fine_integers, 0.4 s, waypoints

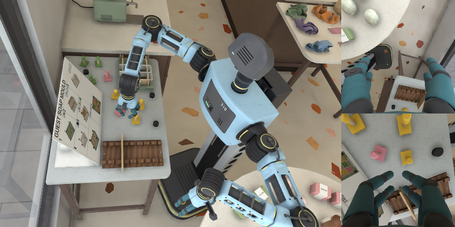R 425 -222 970, -2 -1 -100, -74 67 1, 17, tips 19 -17 131, 19 16 131, -19 17 131, -19 -16 131. L 345 297 1050, 0 0 -100, 100 -5 0, 112, tips 19 66 131, 19 -66 131, -19 -66 131, -19 66 131. Base. Camera 691 454 2031, -35 -46 -81, -90 41 16
42457,-22201,96993,12676,-28541,44,1657,1859,-1661,13113,1857,1616,13150,-1857,1656,13125,-1857,-1646,13134,34507,29663,104961,22804,21607,63,11170,1857,6611,13104,1857,-6610,13103,-1857,-6610,13103,-1857,6615,13101,0,0,0

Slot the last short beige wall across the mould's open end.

48334,-11272,96120,17591,-25981,13,1664,1860,-1665,13110,1857,1588,13156,-1857,1665,13121,-1857,-1653,13129,34510,29683,104949,22791,21595,31,11170,1857,6611,13104,1857,-6611,13103,-1857,-6610,13103,-1857,6615,13101,-7,4,0
